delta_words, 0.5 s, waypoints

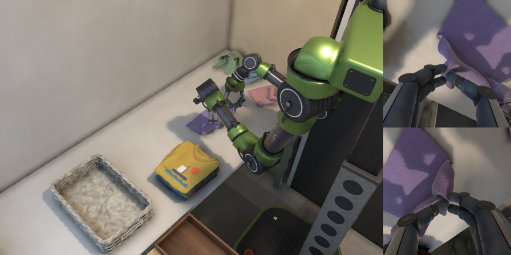R 209 1140 1258, 5 99 -11, 100 -4 6, 0, tips 0 -6 141, 12 8 144, -12 7 144. L 116 1140 1159, 13 99 -4, 19 2 98, 0, tips 0 7 142, 12 -9 145, -12 -8 145. Base. Camera 2050, 1 72 70, 100 -1 0

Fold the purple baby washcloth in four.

R left 32 down 7 away 31 tipnear 5 tipright 5t500521487i500481491m500483491 L left 31 down 7 away 29 tipnear 5 tipright 5t500478486i500521490m500519490 B500500500
